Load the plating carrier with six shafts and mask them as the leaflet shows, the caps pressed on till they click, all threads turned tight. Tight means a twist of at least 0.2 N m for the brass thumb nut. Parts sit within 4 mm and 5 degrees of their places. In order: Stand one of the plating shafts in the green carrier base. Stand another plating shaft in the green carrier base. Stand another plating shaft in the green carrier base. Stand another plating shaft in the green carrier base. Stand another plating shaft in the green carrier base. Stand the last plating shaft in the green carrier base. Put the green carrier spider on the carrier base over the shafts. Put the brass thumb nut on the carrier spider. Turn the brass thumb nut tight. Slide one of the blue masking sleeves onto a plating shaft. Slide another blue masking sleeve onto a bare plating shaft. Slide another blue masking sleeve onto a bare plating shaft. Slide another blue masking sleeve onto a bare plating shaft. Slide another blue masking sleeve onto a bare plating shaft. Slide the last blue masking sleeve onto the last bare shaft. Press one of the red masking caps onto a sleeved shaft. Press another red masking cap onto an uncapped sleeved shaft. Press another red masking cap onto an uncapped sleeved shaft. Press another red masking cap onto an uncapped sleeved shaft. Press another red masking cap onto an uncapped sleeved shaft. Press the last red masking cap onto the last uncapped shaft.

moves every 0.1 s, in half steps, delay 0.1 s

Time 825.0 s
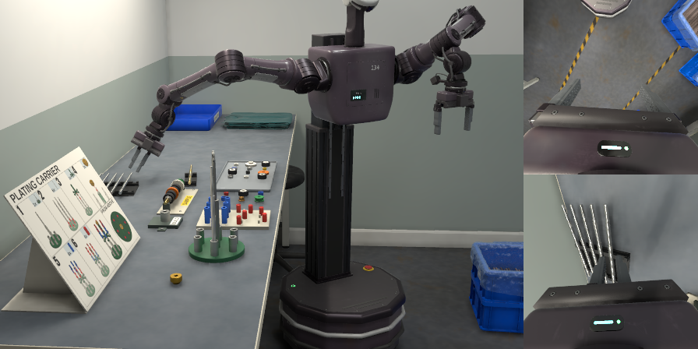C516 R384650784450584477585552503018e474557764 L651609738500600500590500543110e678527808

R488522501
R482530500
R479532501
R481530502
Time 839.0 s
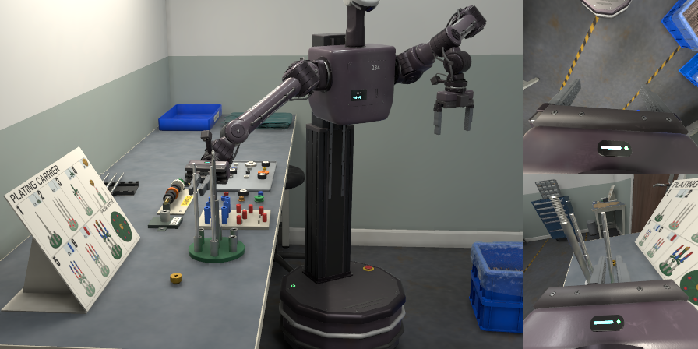C516 R457619631478521405403504524018e531560730 L651609738500600500590500543110e678527808

R468474580491522478500
R453484591490526472500
R447492599489530469500
R441496605489530469500e467446521
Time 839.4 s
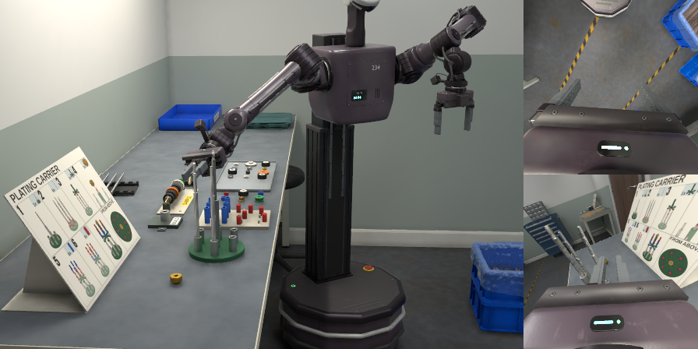C516 R448616650463520409412525541018e530548733 L651609738500600500590500543110e678527808

R444496604488530471500
R443498606491530470500
R443498606491530470500
R442498608488530471500
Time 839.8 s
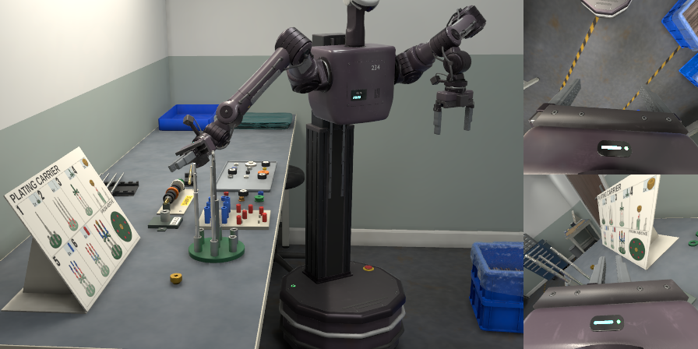C516 R435616673448523418432547556018e522537739 L651609738500600500590500543110e678527808

R443498606488530471500
R442500608489530469500
R445500607489530469500
R445500607489530469500
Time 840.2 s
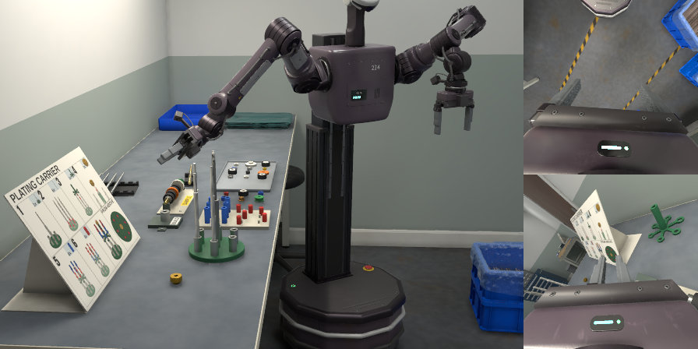C516 R423616696436529429459566563018e515531745 L651609738500600500590500543110e678527808

R445498607491530470500
R444500608491530470500
R447500608488532471500
R447502608488532471500
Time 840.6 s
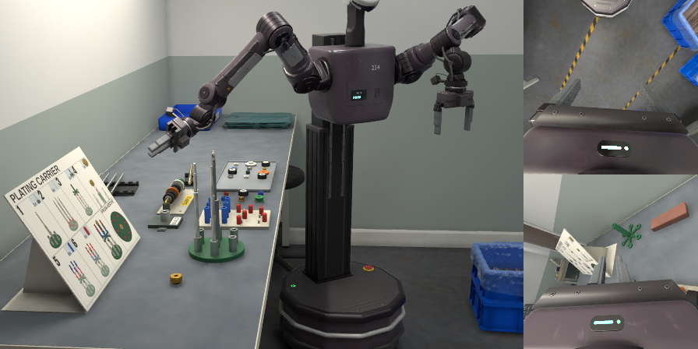C516 R410617720429540442491577563018e508527750 L651609738500600500590500543110e678527808

R447500608489530469500
R447500608489530469500e461496527
R447500608491530470500e460498529
R450502607491530470500
